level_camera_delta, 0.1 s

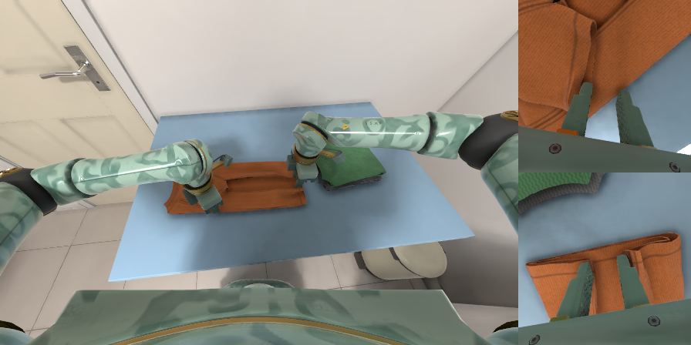R 125 481 297, 1 100 1, 7 1 -100, 28. L -139 476 206, 0 100 -1, 58 0 -82, 28. Base. Head 0 56. Camera 507, 0 83 56, 100 0 0

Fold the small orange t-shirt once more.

R500497500500496500500 L501496500500498500500 B500500500 E501500
